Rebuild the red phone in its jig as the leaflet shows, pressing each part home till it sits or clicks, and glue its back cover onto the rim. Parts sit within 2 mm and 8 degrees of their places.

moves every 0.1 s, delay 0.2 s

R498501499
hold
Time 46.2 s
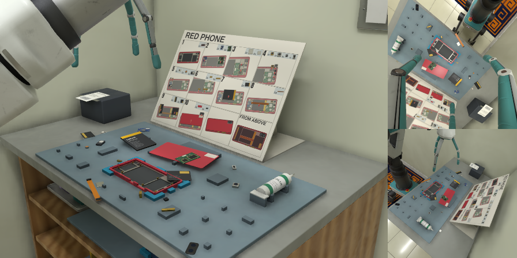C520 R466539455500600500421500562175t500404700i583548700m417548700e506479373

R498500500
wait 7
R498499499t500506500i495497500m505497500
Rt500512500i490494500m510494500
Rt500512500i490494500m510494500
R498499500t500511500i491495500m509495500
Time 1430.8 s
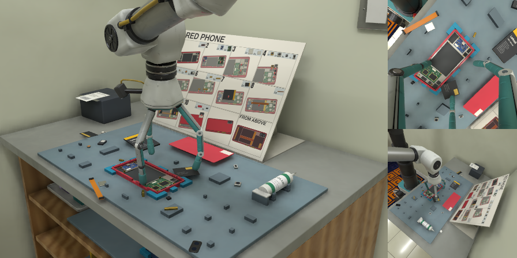C520 R486595446498599511553492584124t500432700i559534700m441534699e514487357

R498503499
R498507499501500499500t500500499
hold
hold
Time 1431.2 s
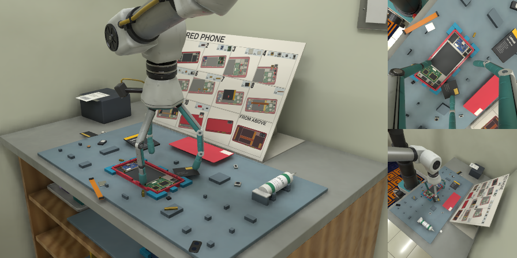C520 R486595446497599512554491584124t500432700i559534700m441534699e514487356

hold
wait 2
R499505499
hold
Rt500500501
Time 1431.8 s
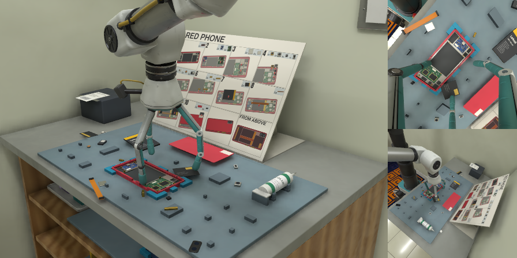C520 R486595446498599512554491584124t500432699i559534700m441534699e514487357

hold
hold
Rt500499501
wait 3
R499502499t500499500
R499499499
R499498499
R499499499
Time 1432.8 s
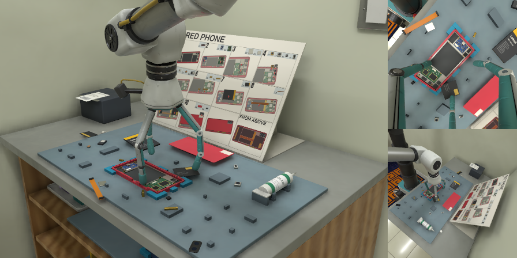C520 R486595446497599511553492584124t500432700i559534700m441534699e514487357

R498503499
R498507500
R498507500
hold
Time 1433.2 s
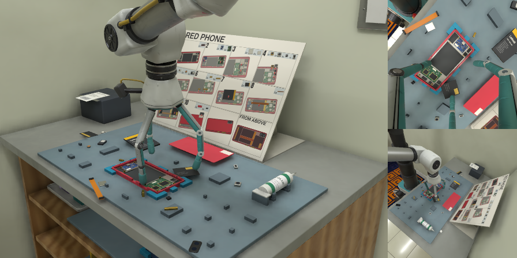C520 R486595446498599512554491584124t500431700i559534700m441534699e514487356

hold
hold
hold
hold
hold
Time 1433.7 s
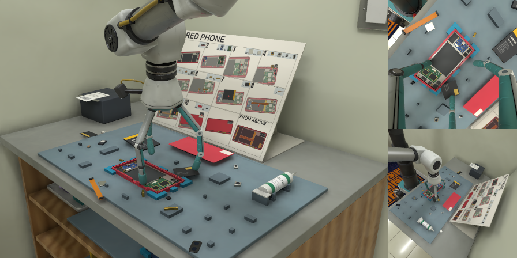C520 R486595446498599511553492584124t500431700i559534700m441534699e514487357

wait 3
R499502499
R499499499501500500500
R499498499
hold
R498503500
R498507500501500499500t500500499
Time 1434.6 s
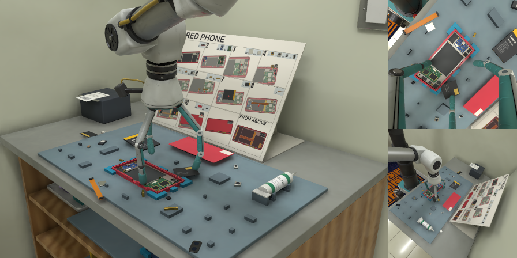C520 R486595446497599511554492584124t500431700i559534700m441534699e514487356

hold
hold
hold
R499505499
